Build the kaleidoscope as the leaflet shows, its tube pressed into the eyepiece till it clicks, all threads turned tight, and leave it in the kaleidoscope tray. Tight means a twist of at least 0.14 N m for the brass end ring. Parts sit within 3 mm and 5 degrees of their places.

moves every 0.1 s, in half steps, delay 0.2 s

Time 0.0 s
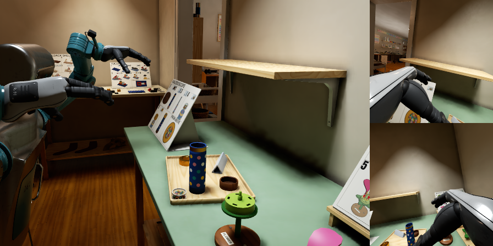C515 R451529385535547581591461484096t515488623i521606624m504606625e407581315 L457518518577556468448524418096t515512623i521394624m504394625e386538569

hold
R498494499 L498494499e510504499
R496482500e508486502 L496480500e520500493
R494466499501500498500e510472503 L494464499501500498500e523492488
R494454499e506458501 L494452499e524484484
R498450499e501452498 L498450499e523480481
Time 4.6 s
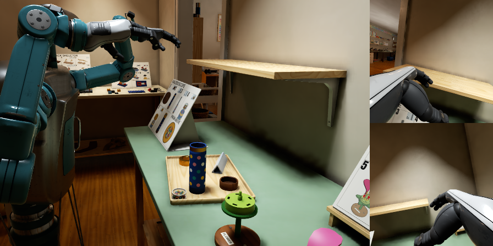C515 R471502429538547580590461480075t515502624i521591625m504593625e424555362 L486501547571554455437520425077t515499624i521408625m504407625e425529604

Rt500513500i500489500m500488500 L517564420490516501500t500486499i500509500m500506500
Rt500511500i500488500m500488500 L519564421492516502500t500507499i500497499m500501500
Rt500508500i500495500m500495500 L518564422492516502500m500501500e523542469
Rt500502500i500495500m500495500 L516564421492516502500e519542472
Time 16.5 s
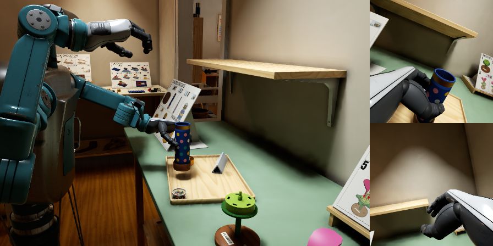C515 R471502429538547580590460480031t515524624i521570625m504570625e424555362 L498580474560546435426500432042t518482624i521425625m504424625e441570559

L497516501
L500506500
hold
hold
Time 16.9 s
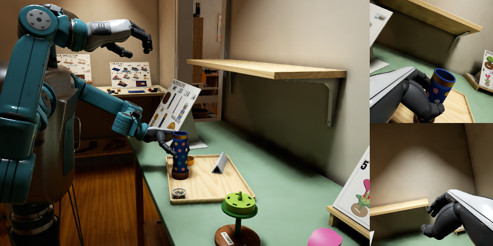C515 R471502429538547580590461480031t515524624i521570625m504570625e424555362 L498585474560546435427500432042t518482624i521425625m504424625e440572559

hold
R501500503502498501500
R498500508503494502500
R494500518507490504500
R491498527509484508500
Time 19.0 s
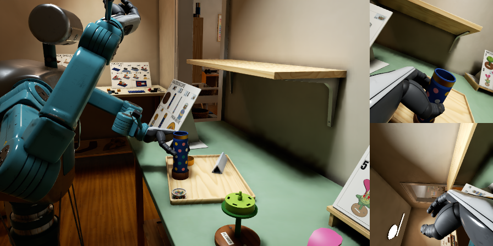C515 R460468447463424553559525577031t515524624i521570625m504570625e433553365 L498585474560546435427500432042t518482624i521425625m504424625e440573559

R655528473550476608500e512498507
R665564479547480613500
R665598488543484616500
R651628496540486614500e513496505
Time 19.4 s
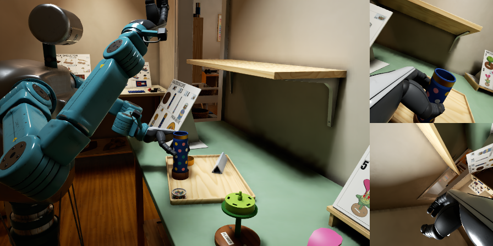C515 R493469439527405516521522595031t515524624i521570625m504570625e436553367 L498585474560546435427500432042t518482624i521425625m504425625e440572559

R630648500538488613500e516502509
R607662507535488611500e516500509
R580660514532486604500e516496509
R555652521533486598500
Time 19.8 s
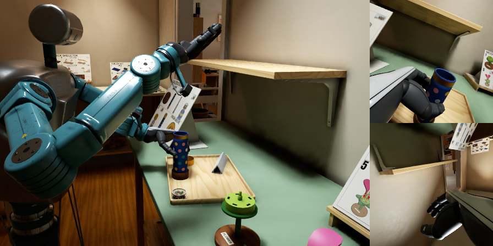C515 R527499438589455500500500600031t515524624i521570625m504570625e439553369 L498585474560546435427500432042t518482624i521425625m504425625e440573559

R533638526531488593500
R517622531531486585500
R503604534531486578500e520500517
R492588537531486574500e520494514
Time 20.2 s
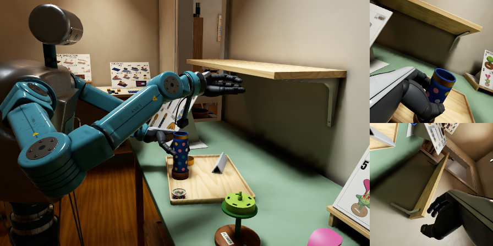C515 R538530442599516505499478598031t515524624i521570625m504570625e442553371 L498585474560546435427500432042t518482624i521425625m504425625e440573559

R484572539529486568500e520498517
R479558539528486563500e520500517
R478544538527486557500e519498516 Lt499478495
R475532534525486552500e519502518
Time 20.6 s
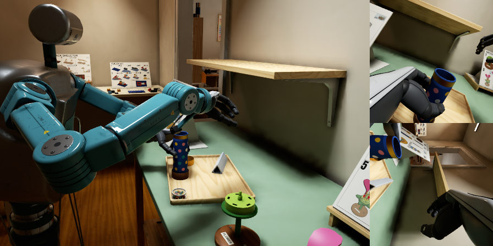C515 R535552450575562524507458590031t515524624i521570625m504570625e447553375 L498585474560546435427500432042t518482624i521425625m504425625e440572559

R475522531521486547500e516500516
R477514528520488542500e515498514
R479508525518490536500e512498512
R481504521517490531500e510498511
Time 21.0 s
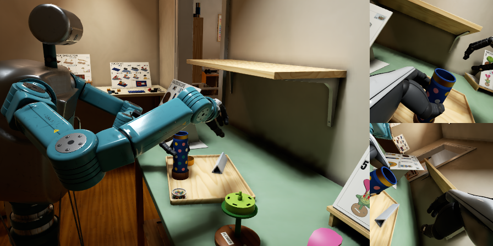C515 R529560458542580543517447583031t515524624i521570625m504570625e451553378 L498585474560546435427500432042t518482624i521425625m504425625e440572559

R485500517514492524500e508500510
R488500512511494520500e508500507
R492498509509496517500e506498506
R493498508506496510500e504498505
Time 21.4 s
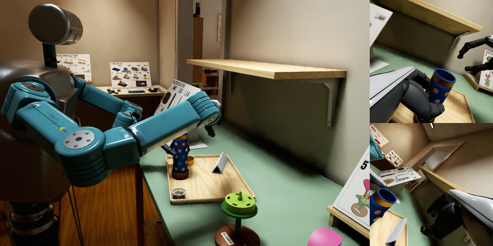C515 R524561463520581555524442577031t515524624i521570625m504570625e453553381 L498585474560546435427500432042t518482624i521425625m504424625e440572559

hold
R499500502501500503500
hold
R500500500500500500500
